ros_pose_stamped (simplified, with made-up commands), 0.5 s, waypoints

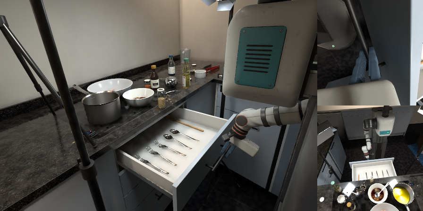R 177 -188 36, 35 20 -91, 93 0 36, 12. Camera -32 482 598, 59 -68 -42, -77 -63 -7
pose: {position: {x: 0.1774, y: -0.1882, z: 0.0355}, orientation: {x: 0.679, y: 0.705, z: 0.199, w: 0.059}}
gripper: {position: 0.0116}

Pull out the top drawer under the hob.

pose: {position: {x: 0.0904, y: -0.1899, z: 0.0325}, orientation: {x: 0.696, y: 0.707, z: 0.124, w: -0.015}}
gripper: {position: 0.0003}
